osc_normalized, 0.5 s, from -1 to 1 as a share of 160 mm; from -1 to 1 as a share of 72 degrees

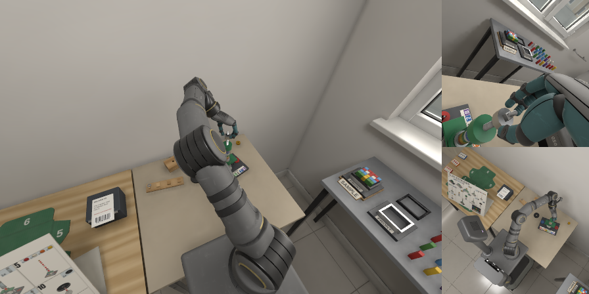R 484 -111 247, 0 -5 -100, -70 -72 3, 24, tips 10 20 105, 20 57 106, 4 56 105. Base. Camera 13 127 749, 62 -27 -74, -40 -92 0

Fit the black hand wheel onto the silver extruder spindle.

[0.029, 0.427, 0.006, 0.002, 0.005, 0.080, -0.60, 0.008, -0.112, 0.001, -0.012, 0.126, -0.004, 0.000, 0.118, 0.001, 0.000, 0.000, 0.000]
